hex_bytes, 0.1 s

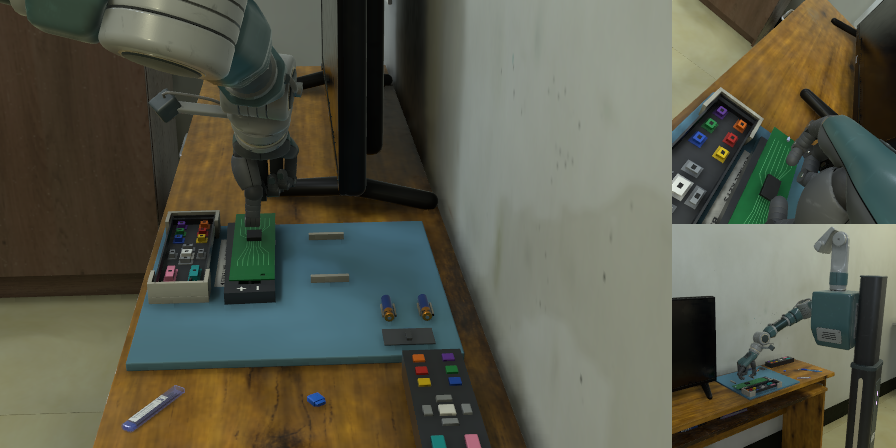R -104 465 1111, 0 100 0, -5 0 100, 20, tips 17 22 106, 17 71 108, 6 43 74, -10 40 66, -22 39 59. Base. Camera 516, 0 39 92, 100 1 0

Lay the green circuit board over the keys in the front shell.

8007FE836800800800CA0800800800800800800800800800800800800800800800800800800
